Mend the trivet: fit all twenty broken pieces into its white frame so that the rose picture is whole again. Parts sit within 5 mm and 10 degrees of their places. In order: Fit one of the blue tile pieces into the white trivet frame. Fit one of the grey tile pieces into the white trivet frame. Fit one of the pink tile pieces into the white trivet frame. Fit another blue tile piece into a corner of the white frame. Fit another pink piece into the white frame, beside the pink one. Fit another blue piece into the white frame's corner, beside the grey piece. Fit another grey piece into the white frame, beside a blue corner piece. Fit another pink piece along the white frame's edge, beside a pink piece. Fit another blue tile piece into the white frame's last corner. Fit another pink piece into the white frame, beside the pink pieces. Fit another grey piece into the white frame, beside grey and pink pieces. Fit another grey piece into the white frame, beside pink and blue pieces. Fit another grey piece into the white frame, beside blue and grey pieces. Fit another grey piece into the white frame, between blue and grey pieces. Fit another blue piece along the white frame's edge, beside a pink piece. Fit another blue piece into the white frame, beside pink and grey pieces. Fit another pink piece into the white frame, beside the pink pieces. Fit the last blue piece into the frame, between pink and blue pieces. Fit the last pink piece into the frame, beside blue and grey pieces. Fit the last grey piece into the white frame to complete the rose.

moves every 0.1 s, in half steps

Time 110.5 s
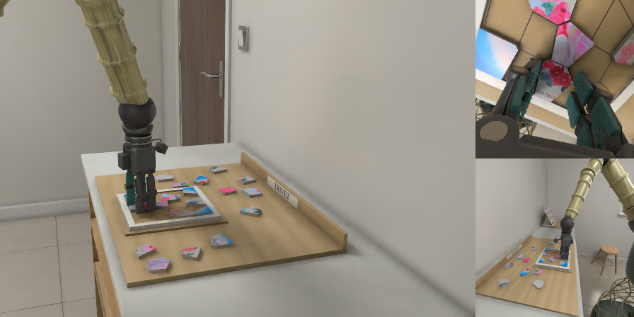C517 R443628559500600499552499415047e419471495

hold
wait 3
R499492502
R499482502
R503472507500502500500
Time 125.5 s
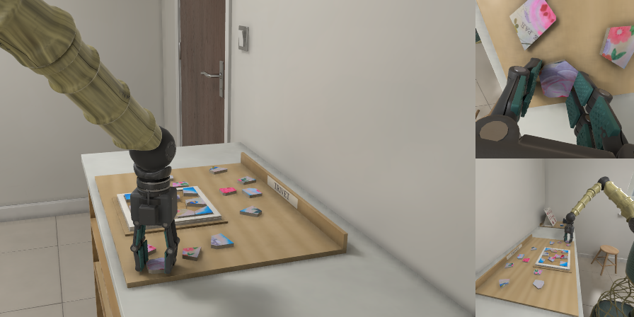C517 R462631490499600499599500487046e415496411

R500488500
R499478502
R497464508500494500500
R496458519498486499500
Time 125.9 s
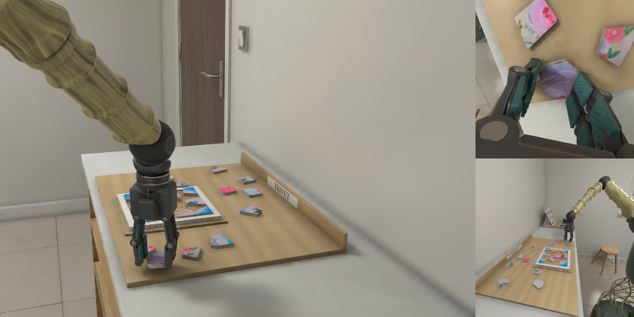C517 R462627490500600499599500488046e412495410

R497462549498464499500e508494516
R495472580500440500500e532502535
R494486603499422502500e553506554
R492494619502410501500e564508572
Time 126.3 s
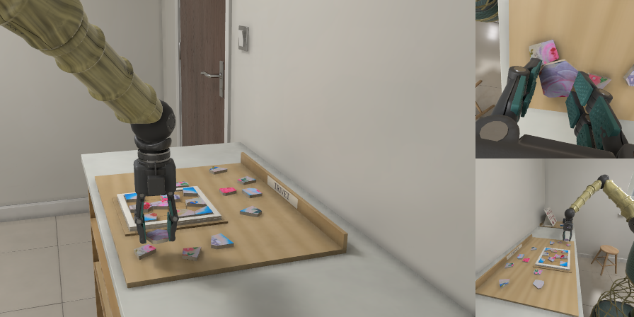C517 R461621505500600498596501528046e418493418

R491502628502404501500e569514580
R490504630502404501500e568518584
R489508627502404501500e566522588
R490510625503406500500e560524589
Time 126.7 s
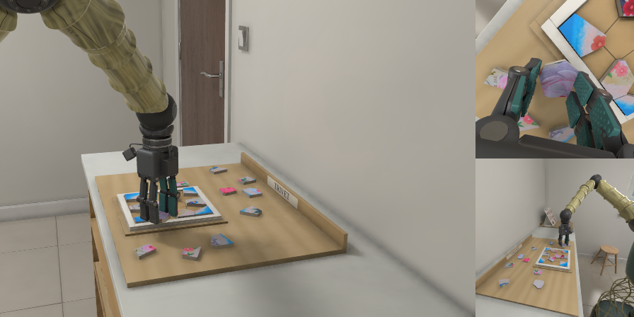C517 R458621529499600498562502578046e432496437

R492514616503412500500e555528582
R493512600502424501500
R496510568502448501500
R496508537503472500500
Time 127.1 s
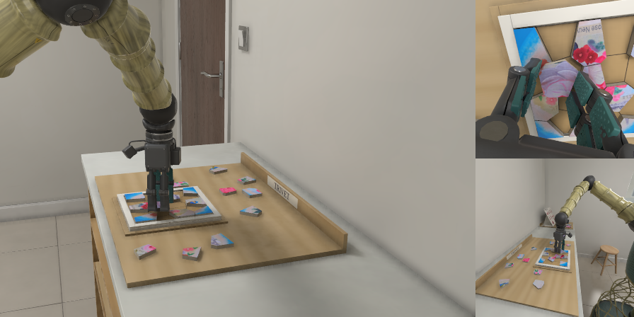C517 R456624553499600498504502600046e441501454

R498502513503488500500
hold
hold
hold
R500502500
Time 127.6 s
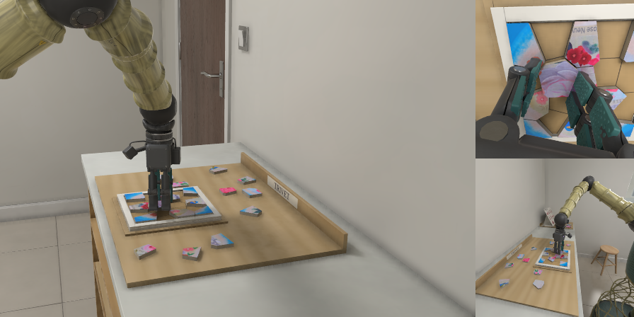C517 R456625555500600499498501600046e442502455

R500506500
R500508500
R499510502
R499508502
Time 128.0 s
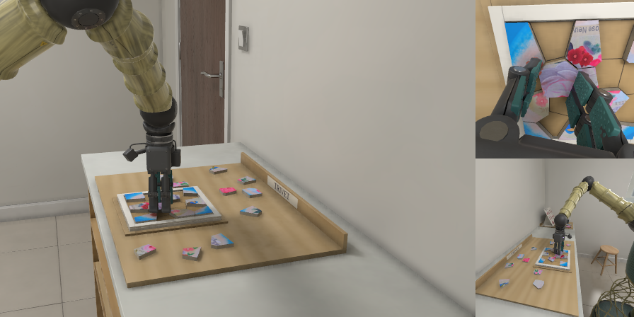C517 R456627555500600499498501600046e443502455

R500504500
hold
R500500500
hold
hold
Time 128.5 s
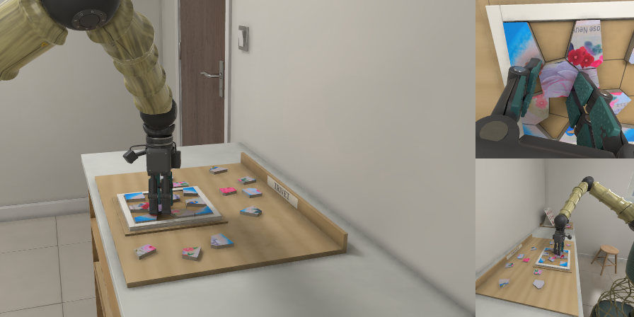C517 R456627555500600499498501600046e443503456

R500500500500500500512
hold
hold
R499498502
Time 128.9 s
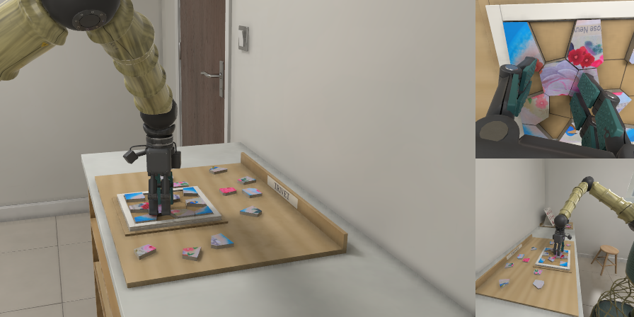C517 R456627555500600499498501600058e443503456

hold
hold
hold
R500494500
R500484500
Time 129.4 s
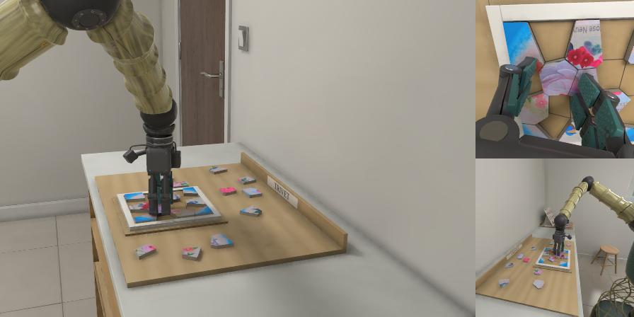C517 R456627555500600499498501600058e443502456

R502476494
R505472482500498500497
R519474452500494500500e484506440
R534480421500490500500e480518410
